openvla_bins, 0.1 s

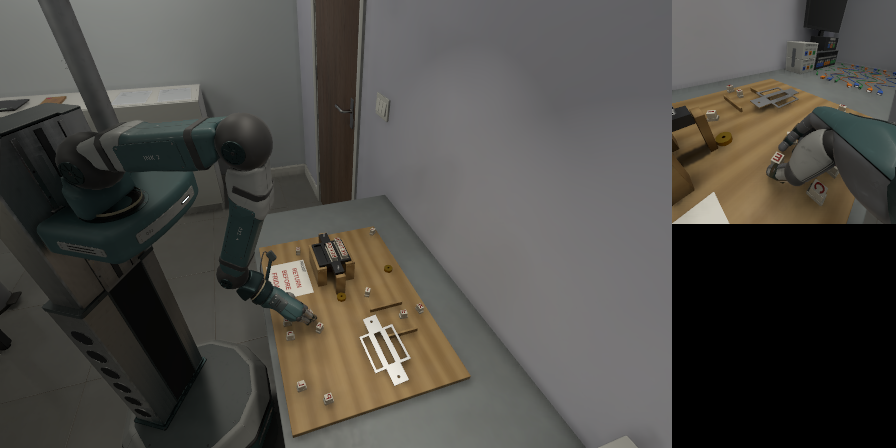R -75 242 889, 45 39 80, 66 46 -59, 14, tips 15 27 125, 15 67 126, 6 43 74. Base. Camera 773, 1 -79 -61

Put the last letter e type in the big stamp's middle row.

128 128 128 128 128 128 8 128 128 128 128 128 128 128 128 128 128 128 128
